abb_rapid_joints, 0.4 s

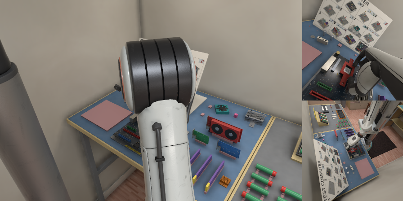R joints -62 18 110 -59 38 78, 408 509 38, -2 7 -100, 97 23 -1, 27, tips 23 34 156, 24 100 157, 9 64 89, -15 61 79, -31 60 73. Torso joints 406. Base. Camera -50 -97 667, 49 67 -56, 79 -61 -4
MoveAbsJ [-62.3,17.9,110.2,-58.7,38.3,78.2], vmax, fine, tool0;
g_MoveTo 27.1;
Set_thumb [22.6,33.6,155.8];
Set_index [23.8,99.8,157.1];
Set_middle [9.0,64.2,89.4];
Set_ring [-14.8,61.2,79.4];
Set_little [-31.3,59.6,72.5];
Set_torso [405.6];
Set_base [0.0,0.0,0.0];

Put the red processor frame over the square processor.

MoveAbsJ [-62.3,18.9,110.6,-60.2,37.2,80.6], vmax, fine, tool0;
g_MoveTo 11.8;
Set_thumb [22.3,35.6,154.8];
Set_index [23.5,96.9,156.2];
Set_middle [9.0,62.2,96.4];
Set_ring [-14.6,58.9,85.7];
Set_little [-30.0,56.9,78.0];
Set_base [0.0,0.2,0.0];
